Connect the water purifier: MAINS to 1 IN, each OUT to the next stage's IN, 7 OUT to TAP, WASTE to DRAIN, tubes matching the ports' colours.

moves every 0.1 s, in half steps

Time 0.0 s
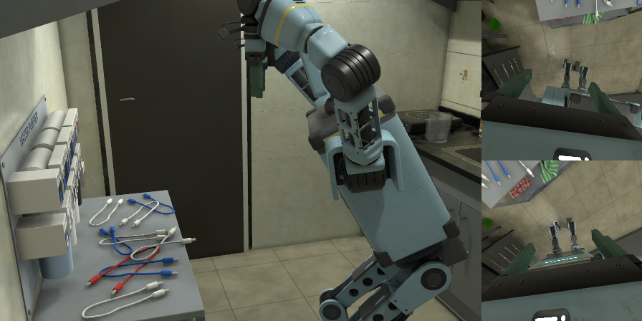C518 R514570638499600500510500600110e537548704 L509554561501600500510500599110e558536515

hold
R500502500 L500502500
Re500496503 Le500494497
Re499490506 Le502488493
R500502500e499484508 L498502501e502482489
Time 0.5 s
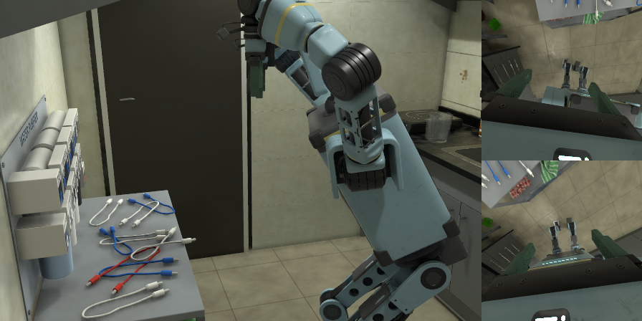C518 R514570638499600500510500600110e536547704 L509555562501600500510500599110e558535514

Re498480511 Le503476488
Re498478511 L497502500e505472486
Re498476511 Le505470486
Re501472512 Le505468486
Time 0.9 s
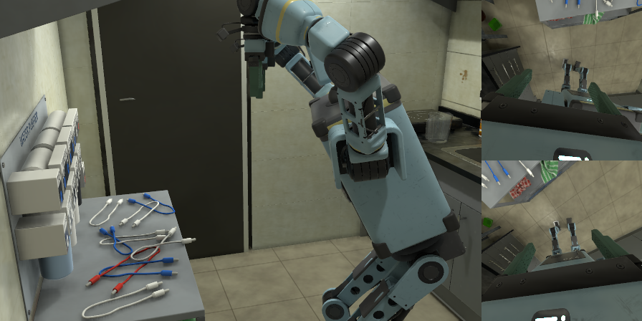C518 R514570638499600500510500600110e536542707 L509555561501600500510500599110e559529511

Re503470510 Le506466488
Re502472509 Le504466489
Re503476508 L500500500e506470491
R500498500e504478505 Le505474494
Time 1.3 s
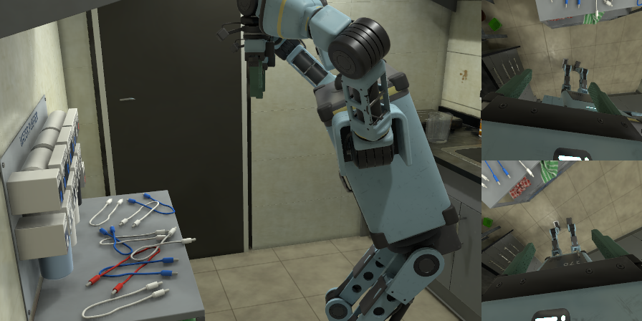C518 R514570638499600500510500600110e537536709 L509555562501600500510500599110e561522509

Re502482503 L500498500e504480495
Le503484498
hold
hold
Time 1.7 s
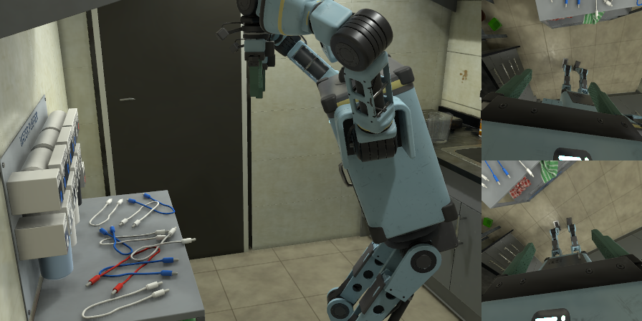C518 R514570638499600500510500600110e537533709 L509555562501600500510500599110e561519508

hold
hold
hold
R498504497496504495460 L500506490503492500460
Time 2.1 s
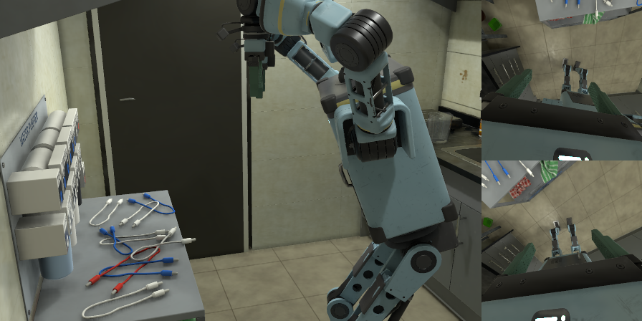C518 R514570638499600500510500600110e537533709 L509555562501600500510500599110e561519508

R494514495490510487460 L496514478504482499460
R487526490482518479460 L491526462510468497460
R482534483476526471460 L490538450515456496460
R474544479470536460460 L489554438520440493460
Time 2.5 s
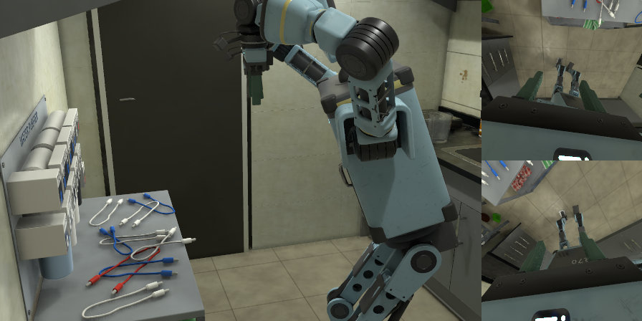C518 R512575635513598487523510597060e534540712 L508560554502600507487493599064e564524501

R468552477466544451500e469570526 L490568433524428489470
R462554479466552445500e474574529 L488576434525420486500
R457554480468556444500e478580531 L487578440527416482500
R452554483472560443500e486578531 L484578449528414481500
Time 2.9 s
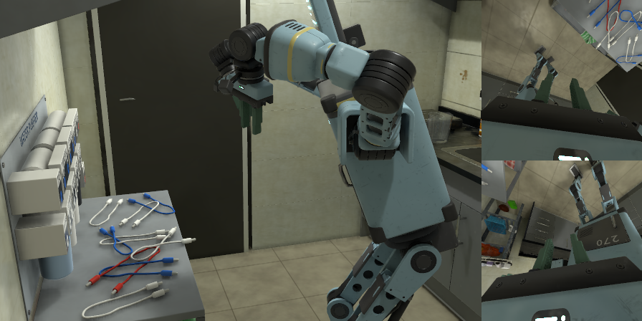C518 R504586631538580454562515577034e528556718 L505576540502596527434481572034e569539486

R448552487477560442500 L481578454527414480500
R446550491481562442500 L477572460526414478500
R442550493484564442500 L475568464528414477500e525574466
R440544497488562444500 L472562466528414477500e529560476
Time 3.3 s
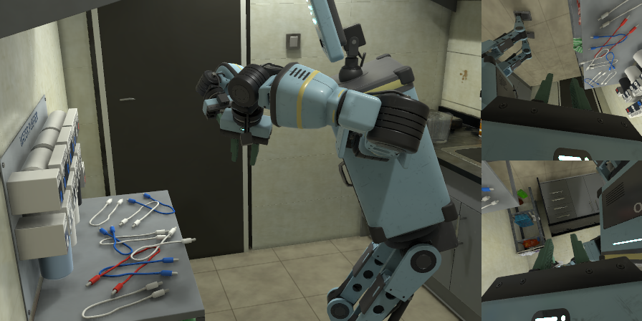C518 R492598628539553424591489539034e526572723 L500592531493589546402486513034e575556476

R443538498491562444500 L469556466528416477500e532534486
R444528495494562445500 L465552464529416478500e538502497
R446518491495560444500 L461548462532414479500
R454502482495558446500 L456540458536414481500
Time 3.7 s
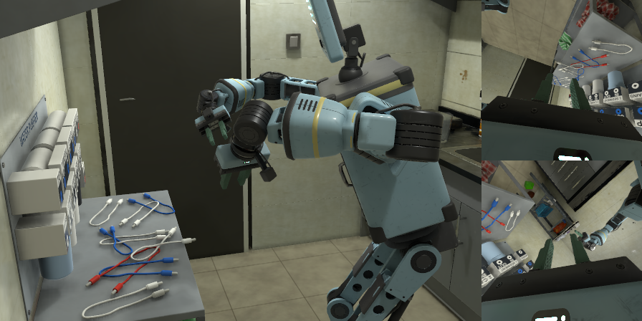C518 R479604627518535408587450498034e528579728 L493604524475580555413506450034e582559475

R463486470492558449500e507484510 L452532453541414484500
R478470457488554451500 L448518451544416489500
R492456443484548452500 L444506452549416496500
R510446433478540454500 L440486453554420502500
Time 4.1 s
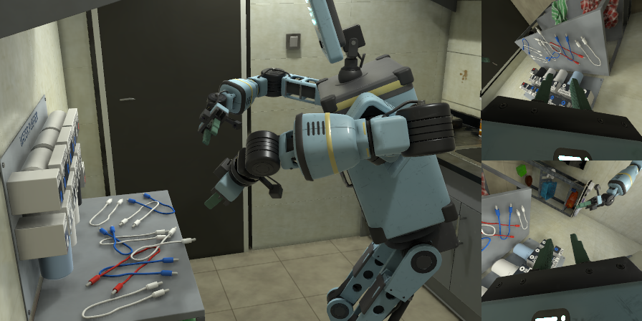C518 R474598618492525404556421475034e529575729 L482608514446565554460536416034e587557476

R525444426474534455500 L437468452560424510500
R534442429471530454500 L435444454563432520500
R541440432467528452500 L438424457563436528500
R540446447464526449500 L448406464564442532500
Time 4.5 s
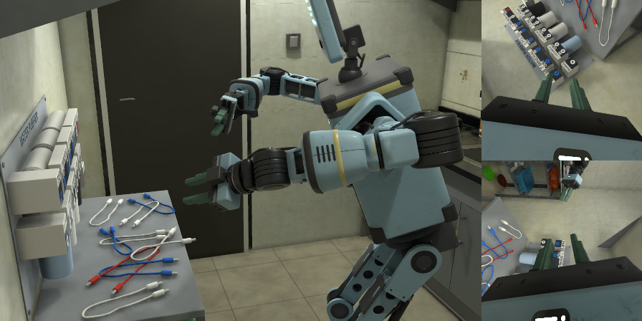C518 R481586602475510404519403485034e527574726 L468597504414533539496572431034e590563474

R535450464463524448500 L457396472564450535500
R526458485462524443500 L466392481564456535500
R517468502463524438500 L473390490568460534500e476552491
R504484522467526432500 L481402504574464525500e465532494
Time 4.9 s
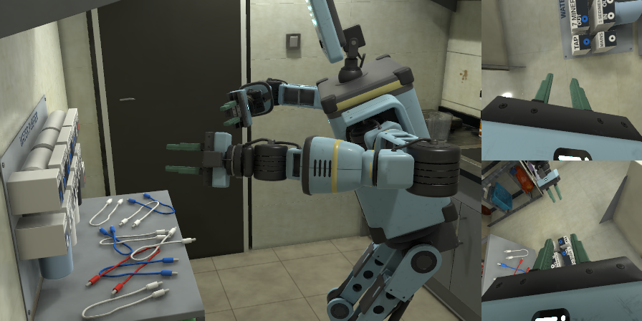C518 R488577598459498409475404513034e525586724 L460575499401496513493596472034e589576471

R495498536470526430500 L488422517578470517500
R489520548475526426500 L488458537581478502500
R486534555479526426500 L488492557583486488500
R490548560484528425500 L490526577582494476500
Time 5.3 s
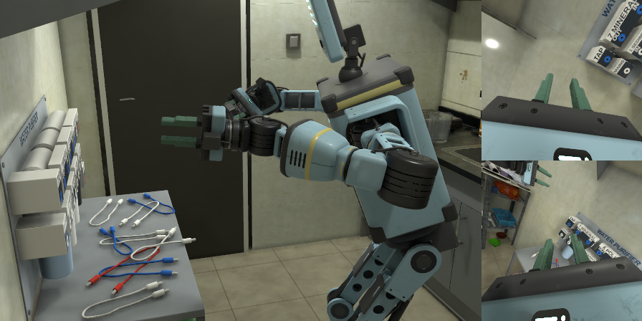C518 R486580608443508418435435539034e528593727 L457565507401494491492595530034e576581471

R495560564487528422500 L495550596579502466500
R502568563491526424500 L500566607574506459500
R509572566494528425500 L508576617571506452500
R518570567499530426500e524482529 L520582620565506446500
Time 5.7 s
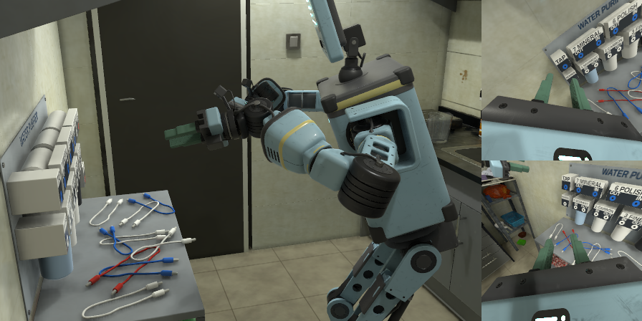C518 R486594622440536429421483558034e534595734 L457578530404527499517562577034e559585475

R524568569502532426500e523476528 L532584623558504444500
R531562572504536429500 L547584622553502440500e425512534
R536558575507538432500 L557584620548498437500e426512538
R542544579509542436500 L570576613541494434500e426512545
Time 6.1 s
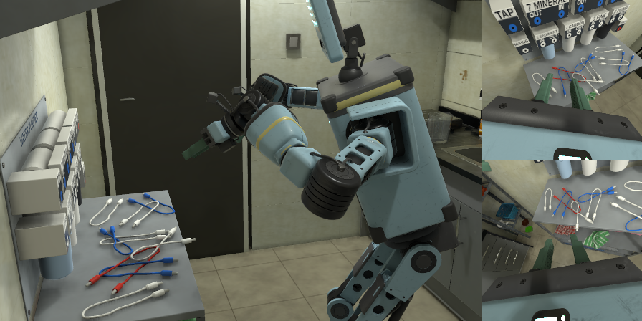C518 R492608638451568445440520578034e539591740 L467596556424563518534514593034e542589482

R544538582512546436500 L583574608534492429500e427514550
R547528582514546442500 L594564595526488431500e432512553
R547520580514546449500 L598556581517486432500e442504549
R542508569512542459500 L591542564508488441500e454496542
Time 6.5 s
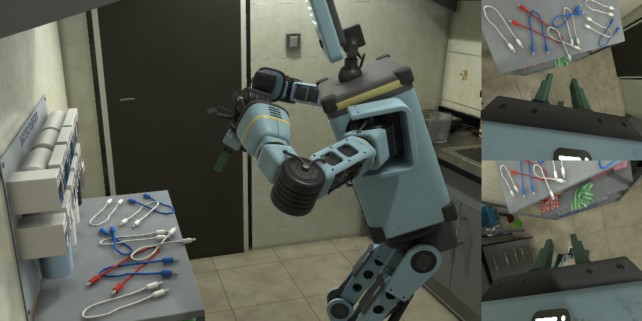C518 R502614656470589466482530594034e544586745 L487610577461588528524480595034e528591493

R535506556510536467500 L579532546503488450500
R526500541508526477500 L557518530498490464500
R518500527505518484500 L538512517496494475500
R508498514504510492500 L520506507498498487500
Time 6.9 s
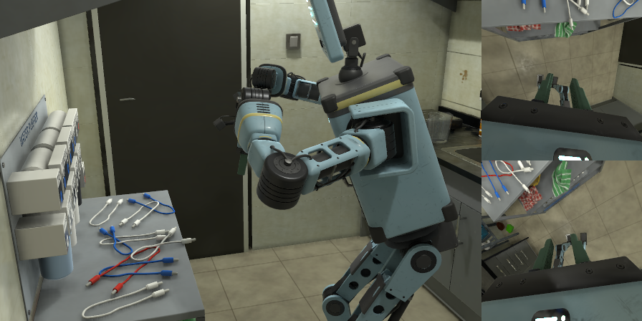C518 R509615665482595476508526596034e547583747 L500615584486596526510476596034e521591500

R502500503 L507502502
hold
hold
hold
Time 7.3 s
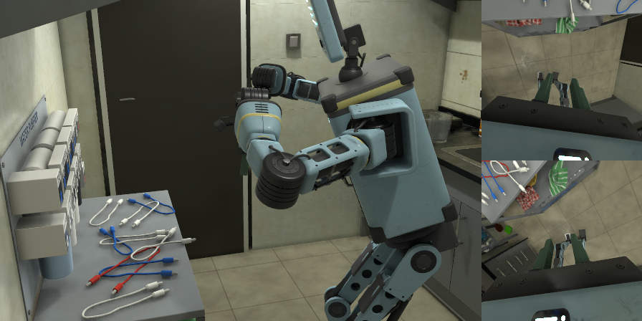C518 R509615666482596477510525596034e547583747 L501615585488596525510476597034e521591500

B505499504
B516498514
B530498525
B542497535
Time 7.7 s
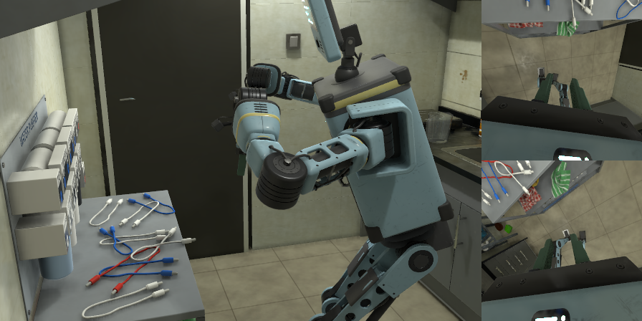C518 R502614663483596477506525597034e535583746 L497614582486596525506476597034e519591498

B552496543
B559496549
B562496552
B562496553
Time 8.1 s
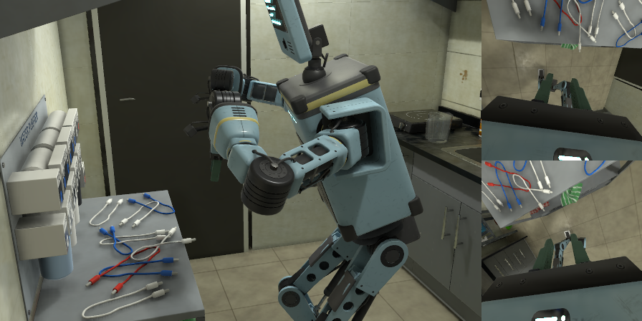C518 R471615652487596474492525597034e493583739 L478615571483596523492476597034e512591491

B560496550
B554496545
B545497538
B534498529
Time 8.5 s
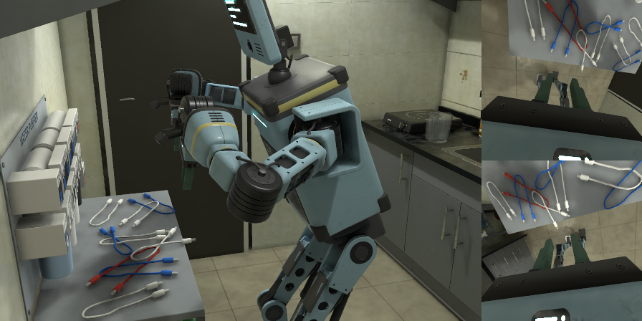C518 R443615636491596473479525595034e454583725 L461615557480596520479476595034e507591483

B521498519
B508499508
hold
hold
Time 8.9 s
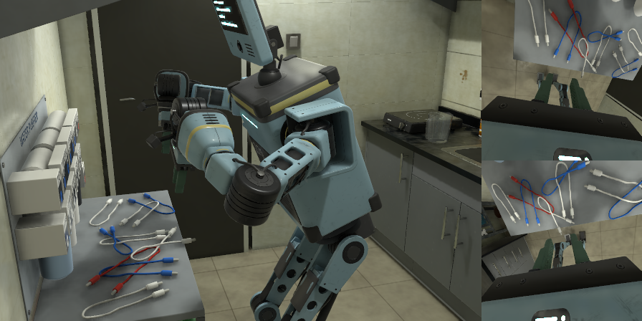C518 R437615632492596473475525594034e445583721 L458615553480596519475476594034e506591481

hold
hold
hold
hold
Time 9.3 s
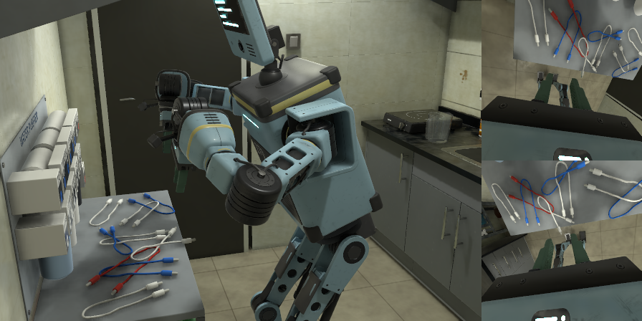C518 R437615632491596473475525594034e445583721 L458615553480596519476476594034e506591481

hold
R500506500499506496500 L495510496500502500491
R496516501499514488500 L490524493498508501500
R492530499496524478500 L484538489497520502500
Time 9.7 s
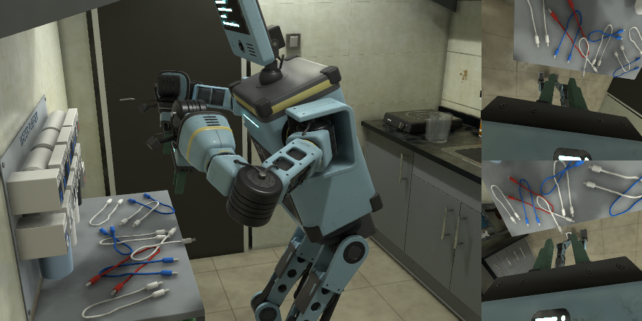C518 R437616632494596472481526595034e445584722 L457617553480596520478476595025e506592481

R490542497493534468500 L479546488498536504500
R488554497487544460500 L476552488496554505500
R484560495482550456500 L476554488493568508500
R481562494476552455500 L476552491493576510500
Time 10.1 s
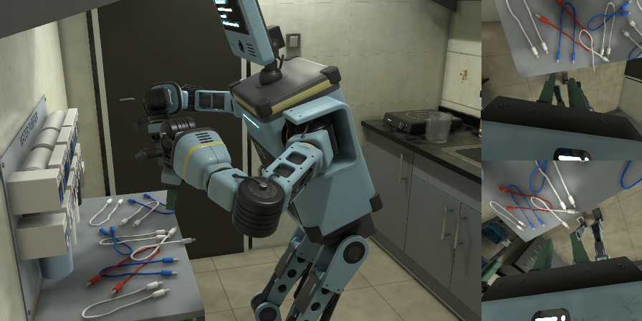C518 R434627631511592463519534592034e448592725 L452628550484596524516479596025e508598481

R478558491472552459500 L478550494496580511500
R480552493470548467500 L480550493498580511500
R482542493474540475500 L480550493500580513500e495516506
R486528495481528484500 L478548494500580513500
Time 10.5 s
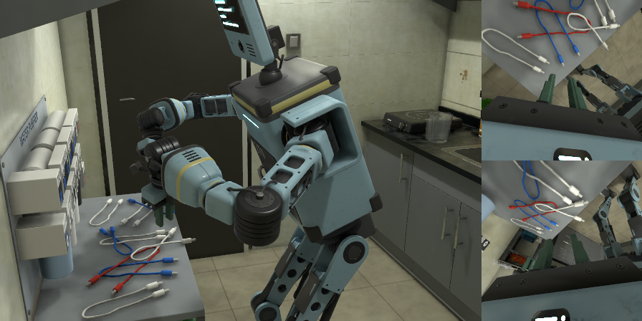C518 R430639629517578440558541570034e455600732 L448639549492595530568483571025e508603482

R490518497487518490500 L478548494501580512500
R496508498 L480548493503580510500
R499502498497502500500 L481548492506580511500
L481550492507580510500
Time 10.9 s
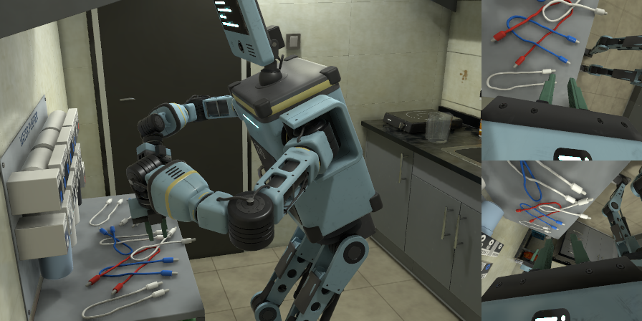C518 R429641629515573434566543562034e457602734 L443650547504594534598489519025e504608485

L481550492508580507500
L480548493509580506500
L481550492509580506500e462510536
L483550490511578504500e459508538
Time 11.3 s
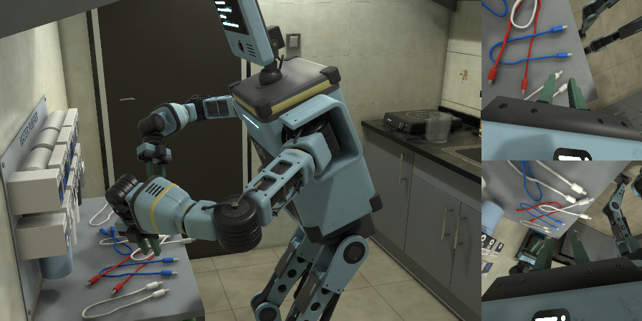C518 R429641629515573434565543562034e457602734 L439661545521592533592494460025e497612492

L482548489510578503500e455508544
L483548490508568501500
R500498500 L480540490507554502500
L484534492506534501500
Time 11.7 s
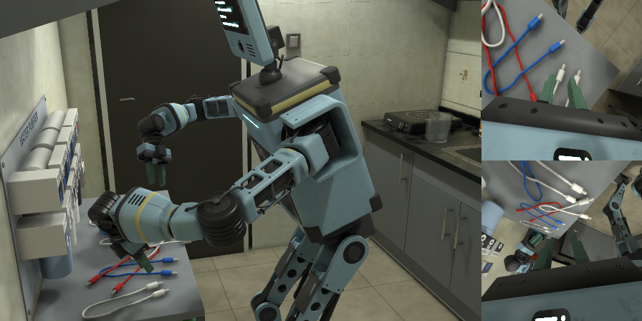C518 R429641629515573434565543562034e457602734 L435671543535590526561499421025e488614502

L491524494503520500500
L496512498
hold
hold
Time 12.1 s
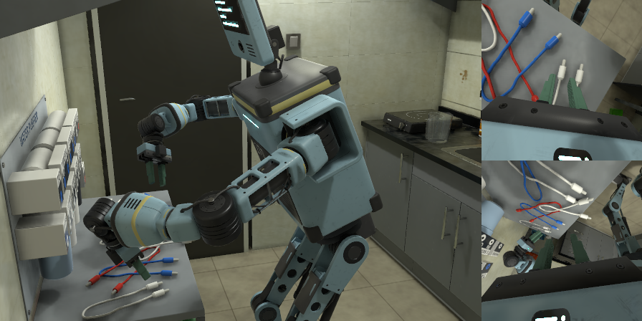C518 R429641629515573434565543562034e457602734 L434674543537590524554500416025e486615504

hold
L504508502500502500500
L509520506
L514534509502502499500
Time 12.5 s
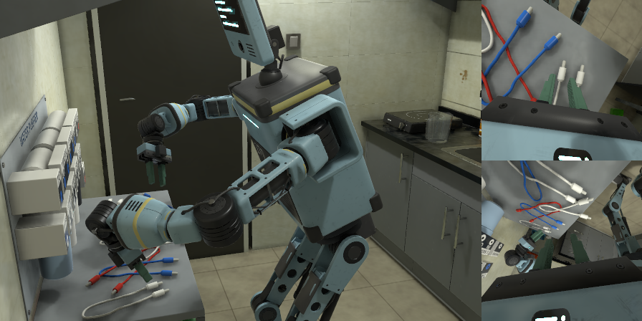C518 R429641629515573434565543562034e457602734 L435677543537590524553500415025e486616505

L518542511
L514540509500502497500
L509532506
L504522502
